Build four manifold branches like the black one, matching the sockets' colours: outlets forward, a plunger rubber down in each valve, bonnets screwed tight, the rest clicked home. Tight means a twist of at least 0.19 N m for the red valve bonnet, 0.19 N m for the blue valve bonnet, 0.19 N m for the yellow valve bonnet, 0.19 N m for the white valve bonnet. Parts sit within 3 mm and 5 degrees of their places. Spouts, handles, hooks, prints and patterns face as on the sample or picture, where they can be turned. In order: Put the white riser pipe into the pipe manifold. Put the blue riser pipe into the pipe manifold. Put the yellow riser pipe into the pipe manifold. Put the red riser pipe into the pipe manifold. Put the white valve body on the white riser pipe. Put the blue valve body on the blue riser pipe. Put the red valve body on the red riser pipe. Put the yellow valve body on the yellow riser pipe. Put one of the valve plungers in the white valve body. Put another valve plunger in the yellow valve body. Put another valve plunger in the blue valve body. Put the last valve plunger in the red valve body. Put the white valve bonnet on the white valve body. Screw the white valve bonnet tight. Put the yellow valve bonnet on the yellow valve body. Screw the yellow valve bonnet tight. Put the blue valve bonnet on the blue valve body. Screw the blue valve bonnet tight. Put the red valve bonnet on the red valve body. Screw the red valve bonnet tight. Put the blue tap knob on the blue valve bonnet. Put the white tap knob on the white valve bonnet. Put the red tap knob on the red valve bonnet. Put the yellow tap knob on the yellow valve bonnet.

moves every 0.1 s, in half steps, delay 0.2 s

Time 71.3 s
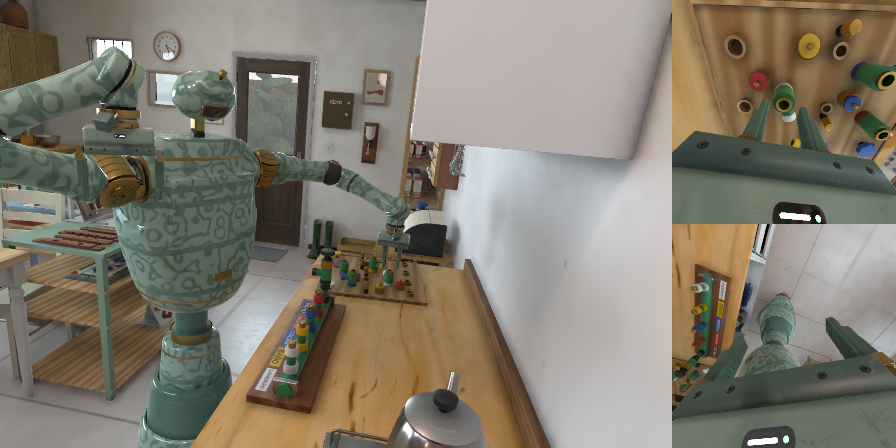C515 R402549441500600500409500458110e342529420 L560637613500600501405500530040e499557641

L498508501
L498516501
L500520500
L499516498
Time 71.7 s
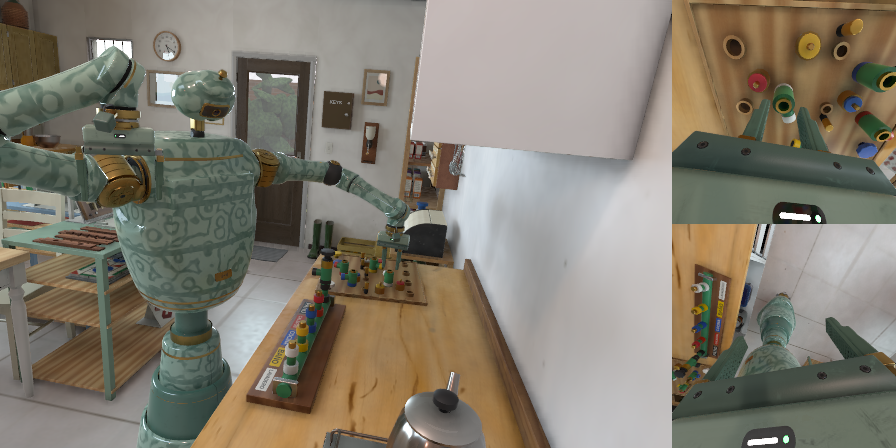C515 R402549441500600500409500458110e342529420 L560638613500600501405500530040e499557641

L499510498
hold
hold
L500500500500500500461
